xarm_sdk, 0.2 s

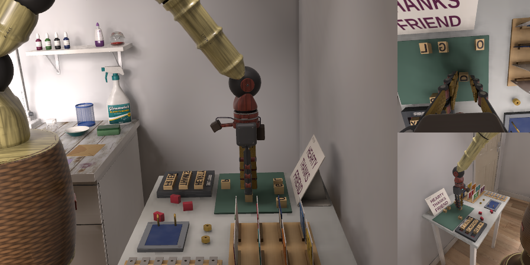R 653 -136 52, 0 0 -100, -40 -92 0, 30. Base. Camera 178 -1300 550, 27 92 -27, 95 -30 -6
arm.set_servo_cartesian([652.7, -135.8, 51.9, -180.0, -0.1, -23.7])
arm.set_gripper_position(191)
base.move(0.0, 0.0, 0.0)

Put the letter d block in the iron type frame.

arm.set_servo_cartesian([652.8, -135.8, 43.0, -180.1, -0.1, -23.8])
base.move(0.1, 0.1, 0.0)
